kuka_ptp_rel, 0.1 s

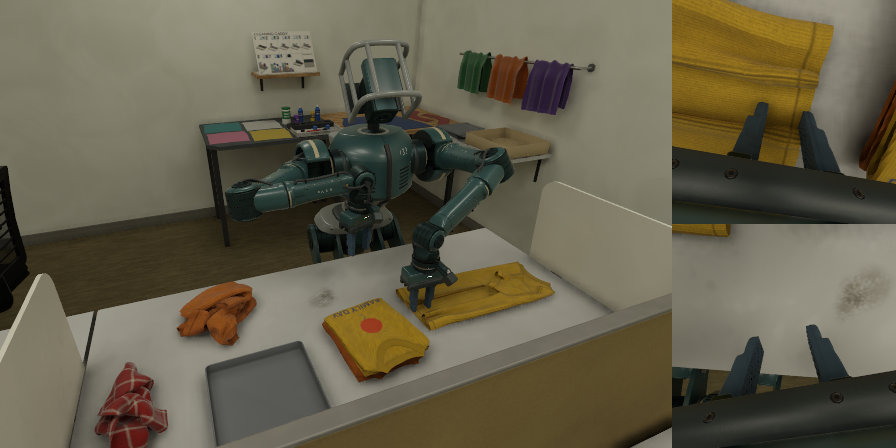R joints 95 49 -83 139 100 -95 70, 286 -153 120, 0 -1 -100, 35 -94 1, 45. L joints 103 0 -118 79 -71 67 71, 458 -45 18, -1 1 -100, 0 -100 -1, 33. Torso joints 257. Base. Camera 1192 -552 706, -83 30 -46, 34 94 0

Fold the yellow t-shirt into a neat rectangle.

L: PTP_REL {A1 -0.11, A2 -0.04, A3 -0.07, A4 -0.05, A5 -0.07, A6 -0.09, A7 0.01}
